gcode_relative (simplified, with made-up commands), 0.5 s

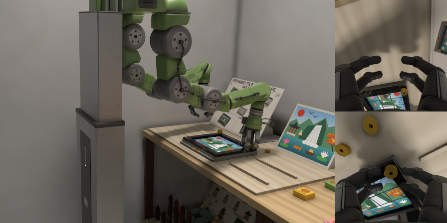R 534 -118 45, -12 7 -99, -50 -87 0, 38, tips 19 -27 131, 18 27 131, -18 26 130, -18 -26 130. L 536 280 95, 0 0 -100, 97 -26 0, 38, tips 19 27 131, 18 -27 131, -18 -26 130, -18 27 130. Base. Camera -560 -1414 581, 45 86 -22, 89 -46 3

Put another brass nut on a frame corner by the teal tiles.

T1 G91 G1 X9.4 Y-2.4 Z30.9 A-0.4 B-0.9 C4.5 S38.1
T2 G91 G1 X0.0 Y0.0 Z0.0 A0.0 B0.0 C0.0 S38.2
